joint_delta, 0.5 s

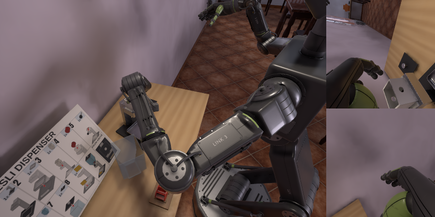R joints 55 47 -14 119 -127 89 -95, 529 -231 435, 43 65 -63, 86 -51 6, 96, tips 15 -12 123, 21 106 124, 4 106 125, -13 107 122, -28 104 102. L joints 48 70 -37 106 95 -57 -71, 519 304 257, 60 7 -80, -11 99 0, 79, tips 15 0 125, 24 -94 126, 6 -94 126, -10 -41 64, -22 -40 58. Torso joints 460. Base. Camera 21 689 762, 48 -54 -69, -75 -66 -1

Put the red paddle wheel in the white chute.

R500499499499499499499500 L477596507600412535751501t500500500i500499500m500500500r500500503l500500501 B500500500
